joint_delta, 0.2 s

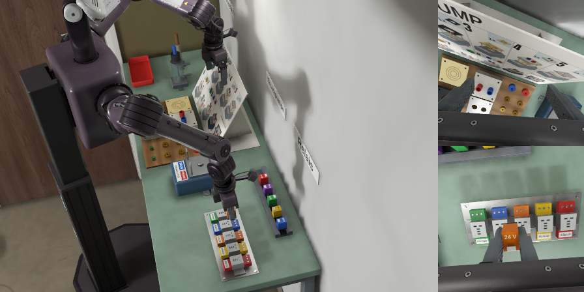R joints 9 128 -49 127 -36 8 129, 278 -477 118, 8 -2 -100, -28 -96 0, 21. L joints 121 10 -114 84 -76 33 161, 511 25 267, 0 0 -100, 0 -100 0, 110. Torso joints 740. Base. Camera -224 -1525 1451, 31 67 -67, 88 -48 -7

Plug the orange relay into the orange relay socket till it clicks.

R517525440495533512465479 L499499499498501500498500 B500500500
